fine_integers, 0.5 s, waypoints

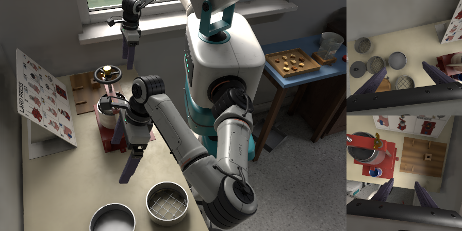R 370 -289 217, 13 5 -99, 27 -96 -1, 74. L 369 309 312, 34 7 -94, 21 -98 0, 128. Base. Camera 284 798 997, -8 -69 -72, -100 8 4
37046,-28948,21722,-30739,-4278,-2188,7392,36885,30855,31202,-30440,-3212,-5388,12800,0,0,0

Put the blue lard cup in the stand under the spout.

37700,-30124,22561,-30844,-4255,-2177,7392,36874,30808,31204,-30432,-3209,-5386,12800,-1,4,-1
